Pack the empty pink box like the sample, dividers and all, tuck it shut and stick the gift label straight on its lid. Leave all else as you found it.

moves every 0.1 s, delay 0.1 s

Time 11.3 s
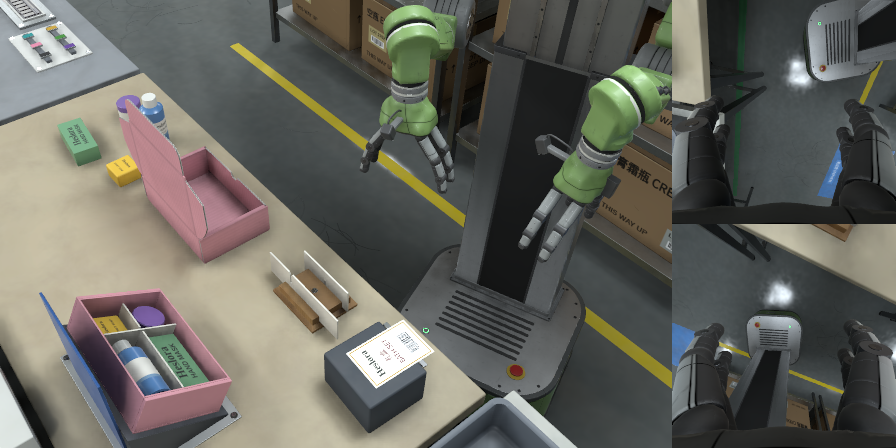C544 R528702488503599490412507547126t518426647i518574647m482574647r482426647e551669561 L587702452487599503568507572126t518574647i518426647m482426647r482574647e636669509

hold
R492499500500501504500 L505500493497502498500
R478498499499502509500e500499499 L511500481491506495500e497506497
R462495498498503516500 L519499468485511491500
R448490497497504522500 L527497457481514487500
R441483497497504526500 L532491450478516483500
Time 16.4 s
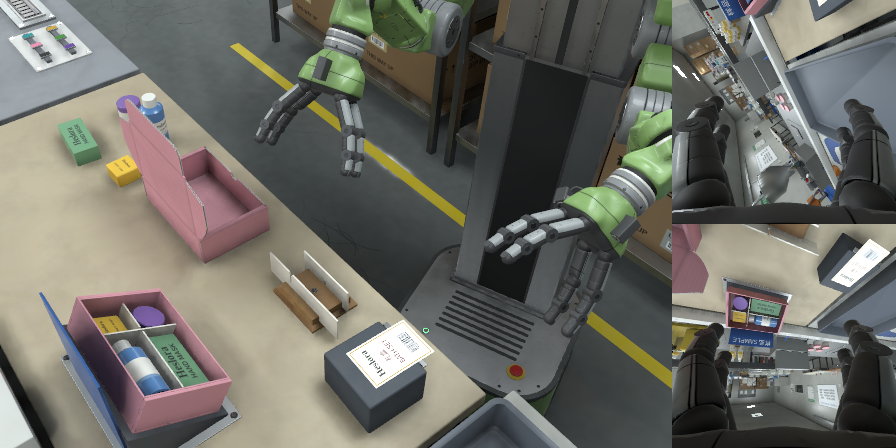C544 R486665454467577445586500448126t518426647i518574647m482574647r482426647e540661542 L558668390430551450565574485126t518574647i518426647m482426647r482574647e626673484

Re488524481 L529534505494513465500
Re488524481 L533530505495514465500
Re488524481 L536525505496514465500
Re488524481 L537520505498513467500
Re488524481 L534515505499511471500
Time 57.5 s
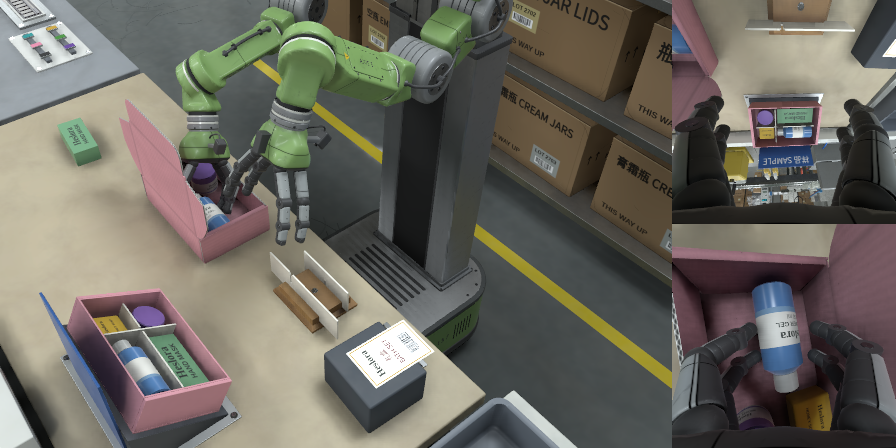C544 R433734498496581442417465456057t518463646i518536646m482537646r482464647e479679598 L468689449471590469561493421126t518574647i518426647m482426647r482574647e533669518

R499495500496508515500
R500496500496507516500
R500497500496506516500
R500497499496506515500
R497497497497504512500
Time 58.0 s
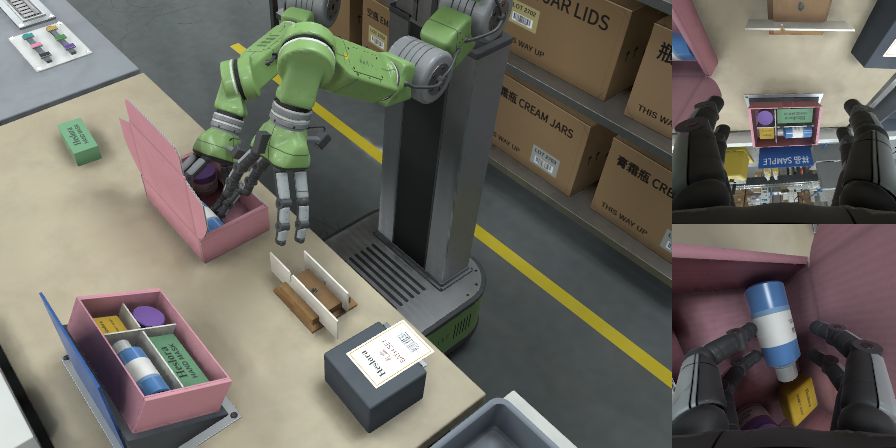C544 R432732498466572440425440471057t518463646i518536646m482537646r482464647e486682605 L468689449471590469561493421126t518574647i518426647m482426647r482574647e533669518

R495498496498502508500
R496499497499501504500
R499500500
hold
hold
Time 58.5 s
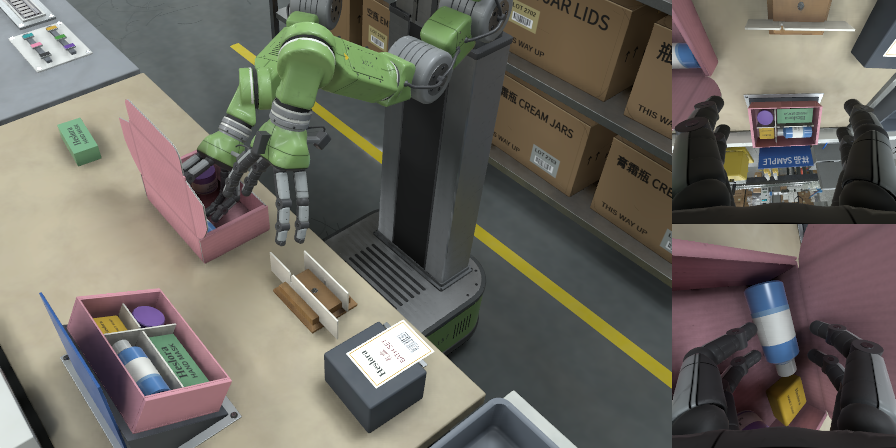C544 R430731496455565439432430476057t518463646i518536646m482537646r482464647e487684606 L468689448471590469561493421126t518574647i518426647m482426647r482574647e533669518

hold
hold
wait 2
R504487504
R507475507t500497500i500503500m500503500r500497500
R509470508t500492500i500509500m500508500r500491500
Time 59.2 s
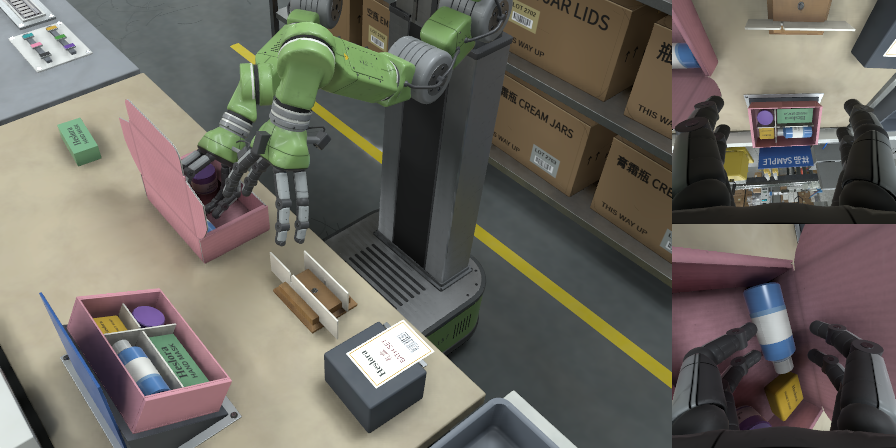C544 R431727497455565439433430476057t518463646i518536646m482537646r482464647e487683606 L468690448471590469561493421126t518574647i518426647m482426647r482574647e533669518

R508471507t500486500i500514500m500514500r500486500
R506474506t500484500i500517500m500517500r500483500
R505477507t500483500i500518500m500518500r500482500
R505474509501499501500t500484500i500518500m500518500r500482500
R504469511502498502500t500482500i500518500m500518500r500482500
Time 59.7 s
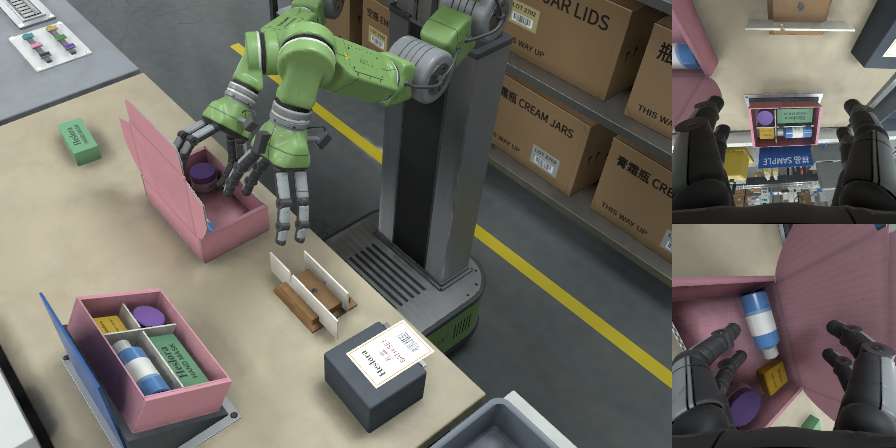C544 R434713500455565439433430476100t518442647i518558647m482558647r482442647e489680611 L468689449471590469561493421126t518574647i518426647m482426647r482574647e533669518

R501462518503495504500i500514499m500514499r500487499
R497457524505493506500
R489456529507490508500t500497500i500502500m500502500
R481459533509488509500t500499500r500499500
R473465534511487510500e500492500
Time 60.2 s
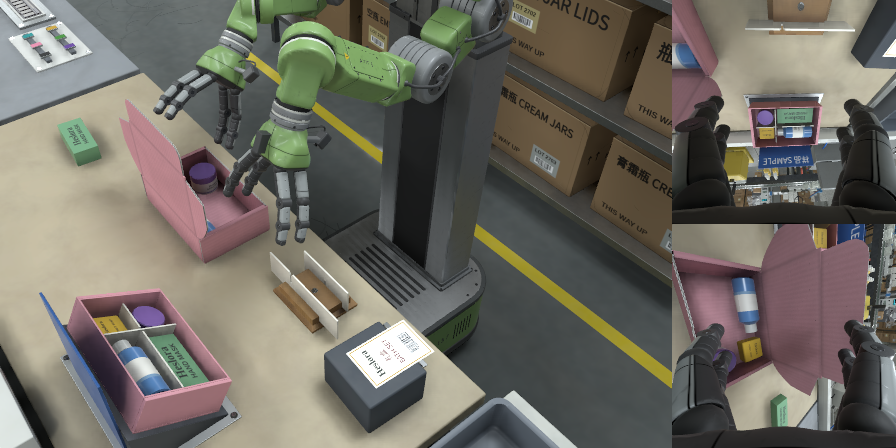C544 R432692512456566439444427461126t518426647i518574646m482574646r482427646e491675616 L468689449471590469561493421126t518574647i518426647m482426647r482574647e533669518

R467470533513487510500e494497490
R460476532515486509500e486497482
R456482531516485508500e476498476 Le500499500
R453489530517484507500e471494476
R452497530518483506500e466490480
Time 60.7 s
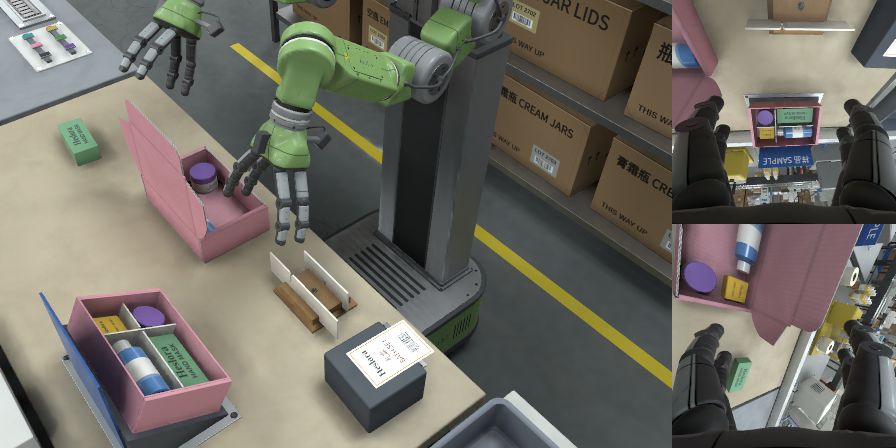C544 R412679529461574445471434431126t518426647i518574647m482574647r482426647e486672610 L468690449471590469561493421126t518574647i518426647m482426647r482574647e533669517

R452504529519483505500
R454512528519482505500
R455517527519481504500
R457522525519481503500
R458526524518481502500
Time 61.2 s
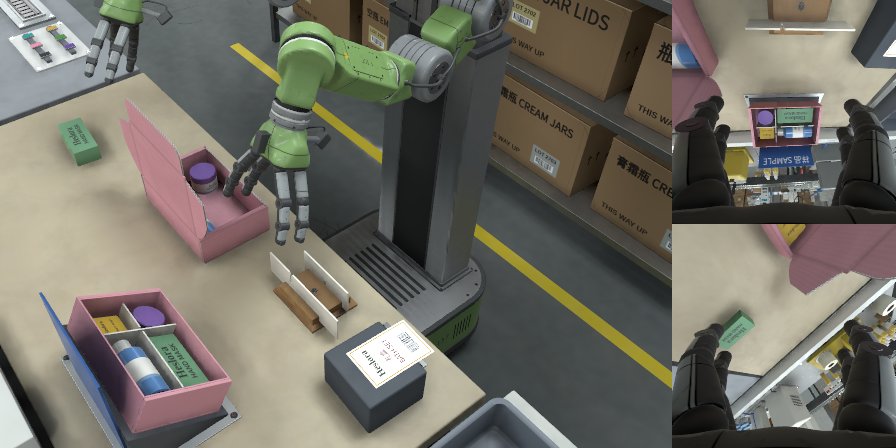C544 R384686546472589463509464407126t518426647i518574647m482574647r482426647e463666601 L468689449471590469561493421126t518574647i518426647m482426647r482574647e533669518

R460530523518482501500
R462533522517482501500
R463536520516482500500
R465539518514482499500
R469540516513484499500
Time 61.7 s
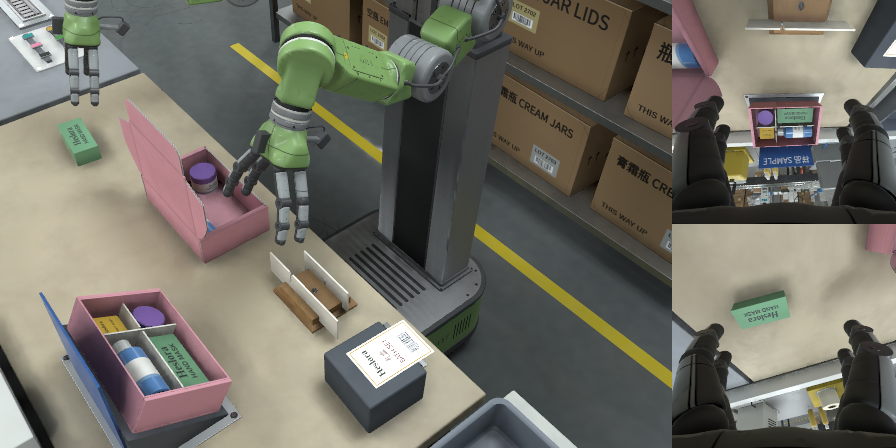C544 R365703557482597482539490408126t518426647i518574647m482574647r482426647e447663597 L468689449471590469561493421126t518574647i518426647m482426647r482574647e533669518

R478538511510489499500
R487533506506493500500
R495520503
hold
hold
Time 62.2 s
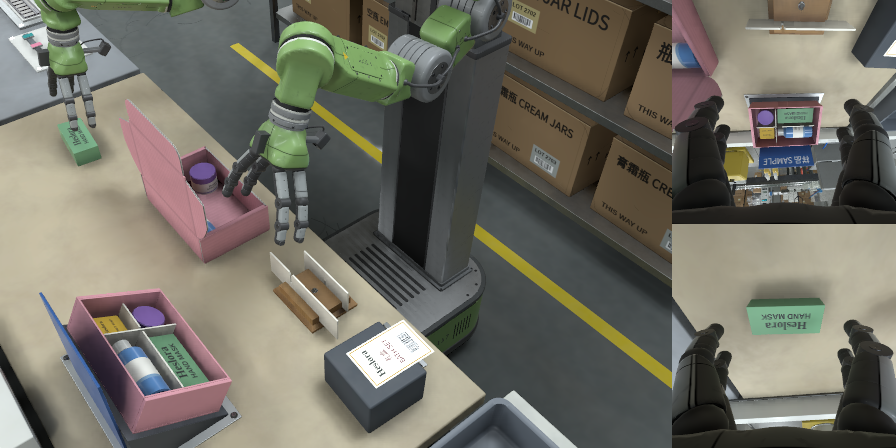C544 R356718562486599491553500415126t518426647i518574647m482574647r482426647e437664595 L468689449471590469561493421126t518574647i518426647m482426647r482574647e533669518

R501499499
hold
R500502499500500500500
R501512498
R500522496
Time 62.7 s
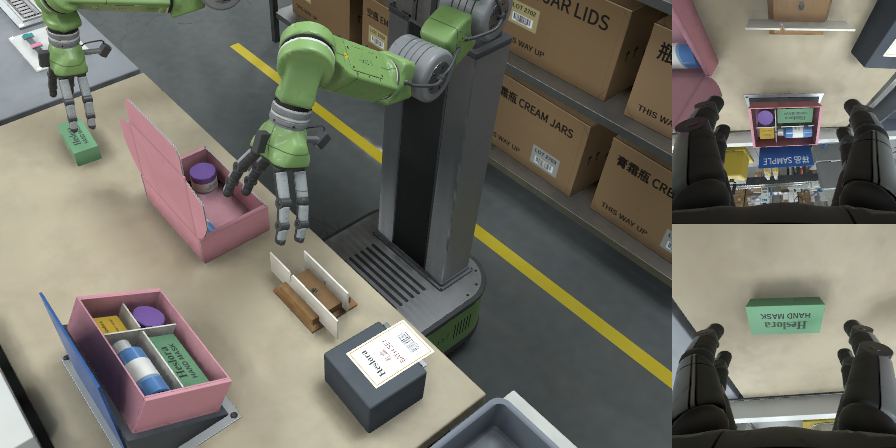C544 R356721561486599491553500415126t518426647i518574647m482574647r482426647e437664594 L468689449471590469561493421126t518574647i518426647m482426647r482574647e533669518

R499529497
R499532498500500501500
R499529499
R499523499
R500512499
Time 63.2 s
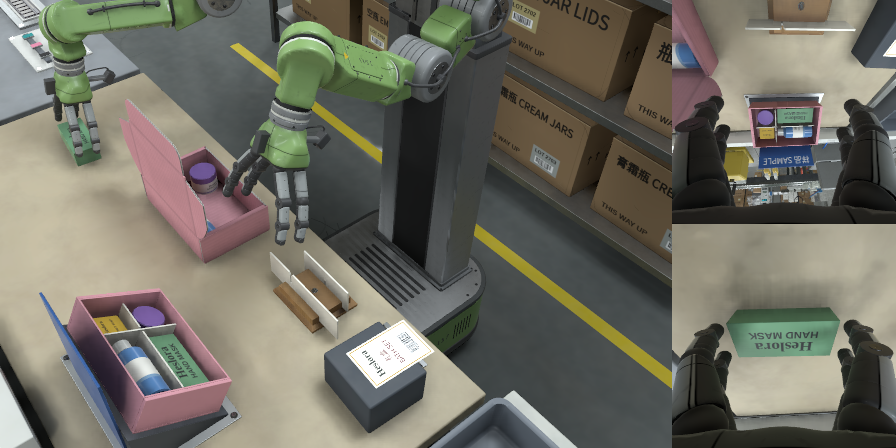C544 R354736560485599491553500415126t518426647i518574647m482574647r482426647e435668593 L468689449471590469561493421126t518574647i518426647m482426647r482574647e533669518

hold
hold
R501499501t500503500i500497500m500497500r500503500
Rt500505500i500495500m500495500r500505500
Rt500505500r500505500
Rt500504500i500496500m500496500r500505500
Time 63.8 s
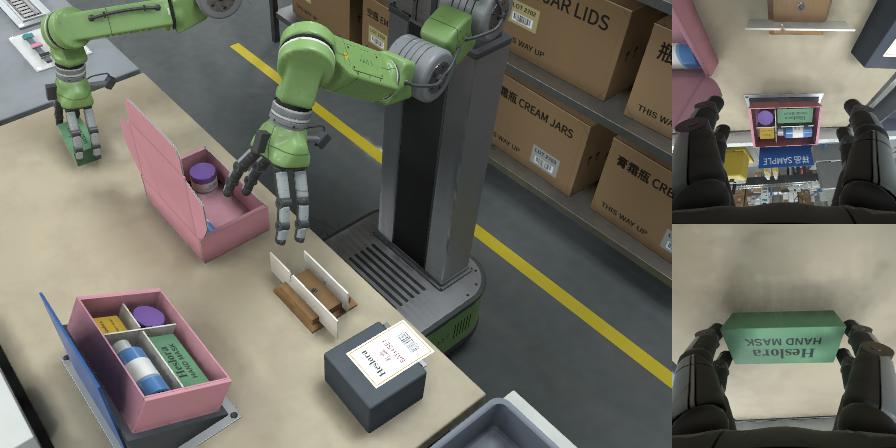C544 R354737559485598491553500415122t518431647i518569647m482569647r482431647e435668593 L468689449471590469561493421126t518574647i518426647m482426647r482574647e533669518

Rt500503500i500496500m500496500r500505500
Ri500501500m500501500r500499500
Rt500502501i500495502m500495502r500505502
Rt500506502i500488503m500488503r500512503
Rt500509502i500483503m500483503r500516503
Rt500509502m500485503
Ri500486503
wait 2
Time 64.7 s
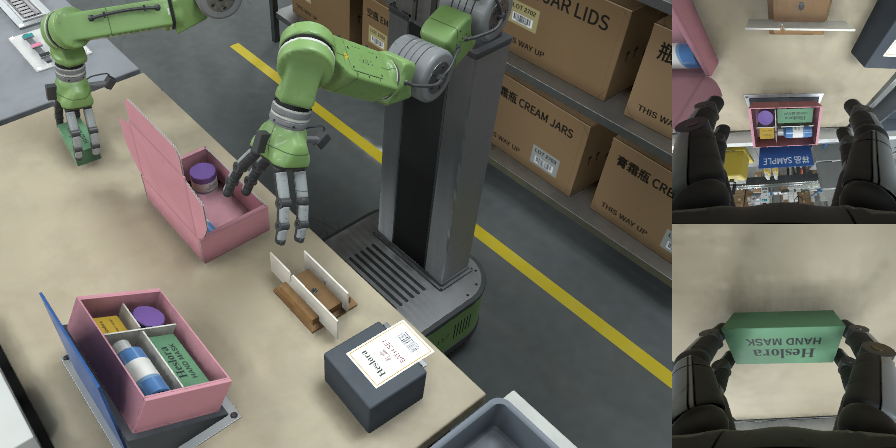C544 R354737559485598491553500415116t518433647i518566647m482566647r482434647e435668593 L468689449471590469561493421126t518574647i518426647m482426647r482574647e533669518

hold
hold
R502499500
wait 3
R501489500
R504479499
R515479496499500498500
R530486493499499496500
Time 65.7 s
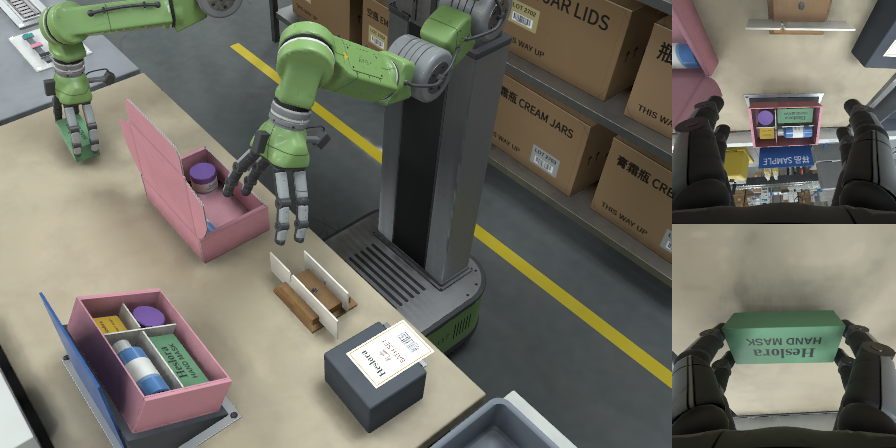C544 R355733559485598491553500415116t518433647i518566647m482566647r482434647e436667593 L468689449471590469561493421126t518574647i518426647m482426647r482574647e533669518

R541486490498499494500
R547484488498499494500
R550482487498499494500e527507502
R550480487498498495500
R548478486499498496500
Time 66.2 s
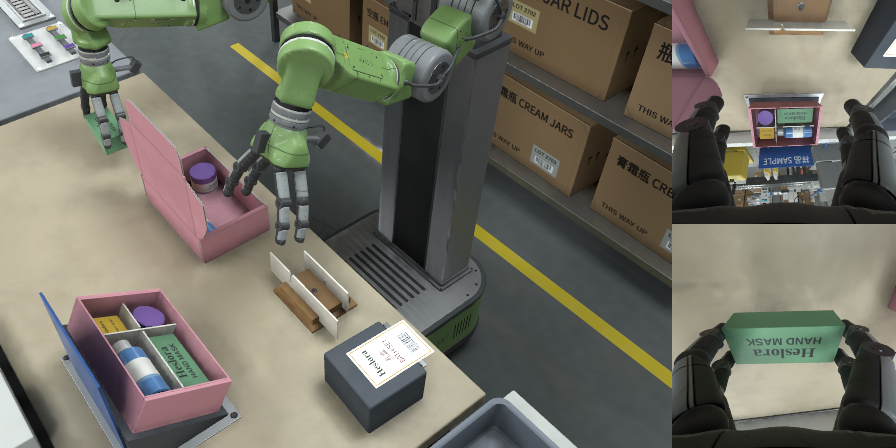C544 R379724553494599487554492416116t518433647i518566647m482566647r482434647e453671595 L468689449471590469561493421126t518574647i518426647m482426647r482574647e533669518

R547479483500498497500
R546481478500498499500
R545486473500498500500
R545490468500498501500
R544494466501499502500
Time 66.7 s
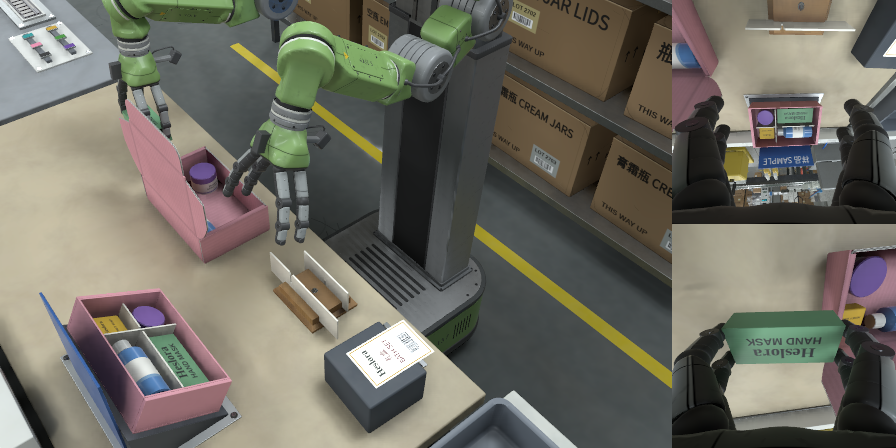C544 R403714541495599487557492418116t518433647i518566647m482566647r482434647e466671595 L468689449471590469561493421126t518574647i518426647m482426647r482574647e533669518

R542498465501499502500
R541500464500498502500
R540501463500498502500
R540502463500499503500
R539503463501499503500
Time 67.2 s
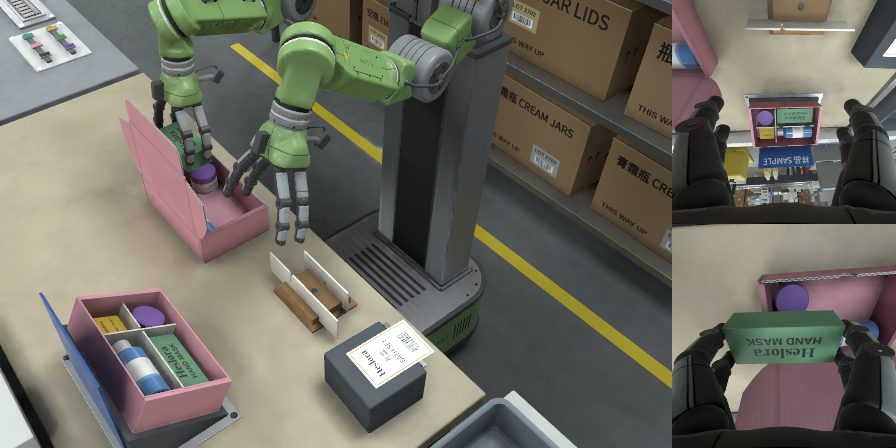C544 R425714521491599489559496419116t518433647i518566647m482566647r482434647e474670590 L468689449471590469561493421126t518574647i518426647m482426647r482574647e533669518

R538503464501498503500
R532503469
R525503476499499501500
R514502487
hold
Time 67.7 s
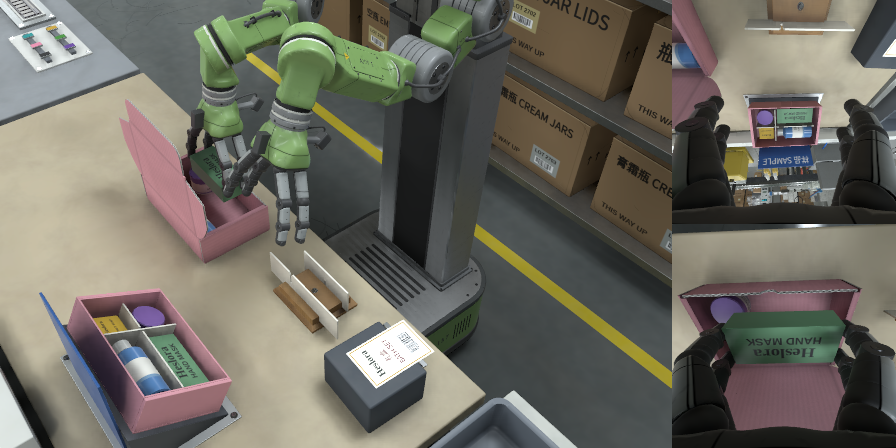C544 R442716505486599490561500420116t518433647i518566647m482566647r482434647e478669582 L468690448471590469561493421126t518574647i518426647m482426647r482574647e533669518

R500499502500500500500
hold
R500501502
R501510503
R501519505e502513505 Le499499499
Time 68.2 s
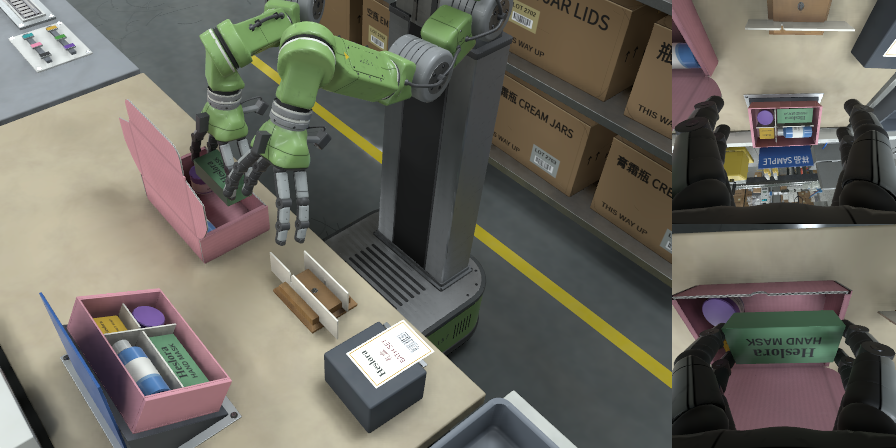C544 R442717504486599490561500420116t518433647i518566647m482566647r482434647e478670582 L468689449471590469561493421126t518574647i518426647m482426647r482574647e533669518

R501525505
R500527504
R500526502
R501523502499499501500
R501518501
